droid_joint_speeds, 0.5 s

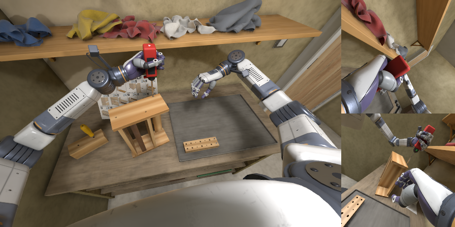R joints 51 50 -40 74 123 -94 -69, 519 -265 312, -20 39 -90, 2 92 39, 30, tips 15 24 124, 21 69 125, 4 69 126, -12 70 122, -28 72 109. L joints 61 31 -61 99 134 -19 25, 530 -89 512, -40 -91 9, -92 39 -9, 0, tips 20 -41 118, 21 -54 120, 6 -43 118, -11 -41 111, -28 -60 110. Torso joints 872. Base. Head -14 52. Camera 121 -18 736, 60 -15 -79, -24 -97 0

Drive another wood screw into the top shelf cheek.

[0.00, 0.00, 0.00, 0.00, 0.00, 0.00, 0.00, 0.68, 0.000, 0.000, 0.000, 0.000, 0.000, 0.000, 0.000, 0.000, 0.000, 0.000, 0.000, 0.000, 0.000, 0.000, 0.000, 0.00, 0.00, 0.00, 0.00, 0.00, 0.00, 0.00, 1.00, 0.000, 0.000, 0.000, 0.000, 0.000, 0.000, 0.000, 0.000, 0.000, 0.000, 0.000, 0.000, 0.000, 0.000, 0.000, 0.000, 0.000, 0.000, 0.000, 0.00, 0.00]
